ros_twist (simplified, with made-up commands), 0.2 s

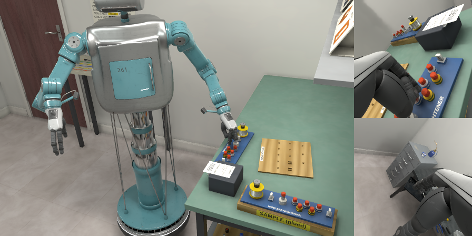R 492 -283 1081, 0 0 -100, 100 0 0, 96, tips 15 -12 123, 21 106 124, 4 106 125. L 343 413 881, 17 -2 -99, -91 -38 -15, 0, tips 21 -44 80, 17 -48 125, 6 -44 74. Base. Camera 1627 84 1778, -87 6 -49, 11 99 -7

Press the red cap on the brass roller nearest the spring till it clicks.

right_twist: {linear: {x: 0.000, y: 0.000, z: 0.000}, angular: {x: 0.00, y: 0.00, z: 0.00}}
right_gripper: {position: 0.096}
right_thumb: {thumb_x: 0.000, thumb_y: 0.000, thumb_z: 0.000}
right_index: {index_x: 0.000, index_y: 0.000, index_z: 0.000}
right_middle: {middle_x: 0.000, middle_y: 0.000, middle_z: 0.000}
left_twist: {linear: {x: 0.000, y: 0.000, z: 0.000}, angular: {x: 0.00, y: 0.00, z: 0.00}}
left_gripper: {position: 0.000}
left_thumb: {thumb_x: 0.000, thumb_y: 0.000, thumb_z: 0.000}
left_index: {index_x: 0.000, index_y: -0.006, index_z: 0.001}
left_middle: {middle_x: 0.000, middle_y: 0.000, middle_z: 0.000}
cmd_vel: {linear: {x: 0.000, y: 0.000}, angular: {z: 0.00}}
